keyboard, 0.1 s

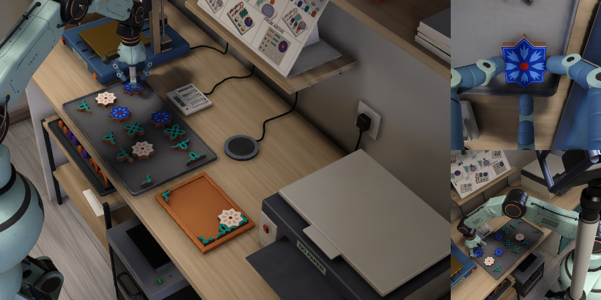R -257 1333 1740, 0 100 0, -13 0 99, 50, tips 0 -33 146, 29 16 147, -29 17 146. Base. Camera 1372, 2 68 73, 100 -3 0

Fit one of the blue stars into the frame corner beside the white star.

> f3
